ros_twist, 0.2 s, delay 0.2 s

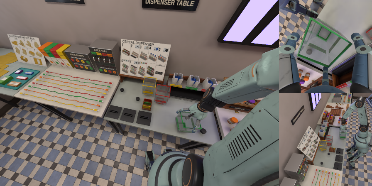R 243 -143 127, -1 0 -100, 99 -12 -1, 142, tips 0 -81 147, 70 41 147, -70 41 147. Base. Camera 45 205 721, 58 -4 -81, -7 -100 0

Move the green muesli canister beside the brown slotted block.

twist: {linear: {x: 0.000, y: 0.000, z: 0.000}, angular: {x: -0.05, y: -0.04, z: -0.04}}
gripper: {position: 0.137}
thumb: {thumb_x: 0.000, thumb_y: 0.025, thumb_z: 0.002}
index: {index_x: -0.019, index_y: -0.010, index_z: 0.000}
middle: {middle_x: 0.019, middle_y: -0.011, middle_z: -0.002}
cmd_vel: {linear: {x: 0.000, y: 0.000}, angular: {z: 0.00}}
